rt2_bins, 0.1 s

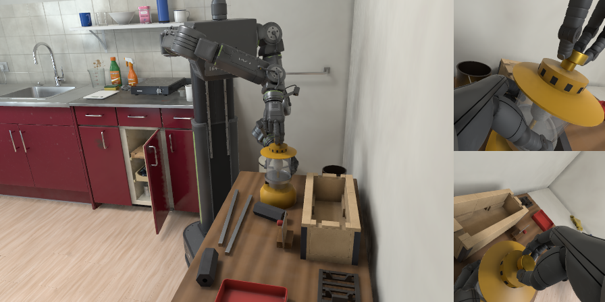R 589 -3 223, 0 0 -100, 91 -40 0, 22, tips 13 26 104, 20 59 105, 5 61 105, -8 34 49, -18 33 44. L 585 2 120, 68 -57 -46, -65 -76 -1, 74, tips 14 4 104, 18 -84 106, 4 -82 106, -9 -79 102, -23 -79 90. Base. Camera 1563 -505 624, -88 30 -37, 34 94 -5

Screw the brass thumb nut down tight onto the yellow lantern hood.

0 128 127 128 128 128 134 180 128 127 128 128 128 128 128 129 128 128 128 128 128 128 128 128 127 128 128 128 128 67 128 128 128 128 128 128 128 128 128 128 128 128 128 128 128 128 128 128
